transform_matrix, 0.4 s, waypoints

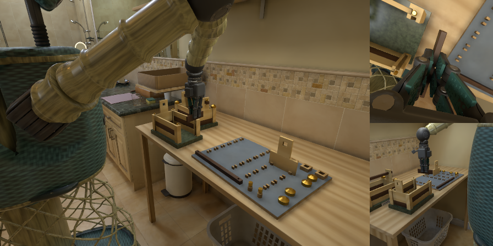R 600 15 175, 0 -1 -100, 47 -89 1, 7. Base. Camera 283 -859 491, 27 89 -36, 95 -30 -3
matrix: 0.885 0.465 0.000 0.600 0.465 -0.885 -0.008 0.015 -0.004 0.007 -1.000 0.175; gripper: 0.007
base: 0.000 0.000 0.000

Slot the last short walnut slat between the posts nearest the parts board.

matrix: 0.935 0.355 -0.003 0.579 0.355 -0.935 -0.001 0.065 -0.003 0.000 -1.000 0.164; gripper: 0.000
